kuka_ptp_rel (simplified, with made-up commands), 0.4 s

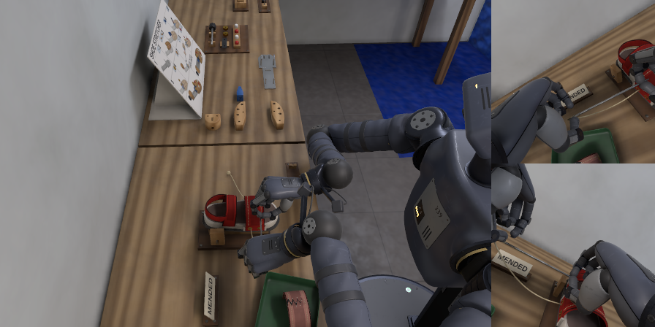R joints 53 30 -59 136 3 -90 69, 510 -40 146, 55 22 -81, 82 4 57, 0, tips 18 38 106, 19 51 108, 7 45 62, -10 43 56, -22 42 51. L joints 98 42 -84 122 65 -83 87, 502 88 153, 1 -18 -98, -100 -4 0, 8, tips 17 -31 106, 18 -63 107, 6 -43 74, -10 -40 66, -22 -39 59. Torso joints 546. Base. Camera 525 586 986, 2 -69 -72, -100 -2 0

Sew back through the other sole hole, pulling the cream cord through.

R: PTP_REL {A1 0.01, A2 -0.03, A3 -0.02, A4 -0.05, A5 0.00, A6 0.01, A7 -0.01}
R: GRIP(0.3)
L: PTP_REL {A1 -1.10, A2 -0.10, A3 -0.57, A4 0.30, A5 -1.46, A6 0.47, A7 0.60}
L: GRIP(7.7)
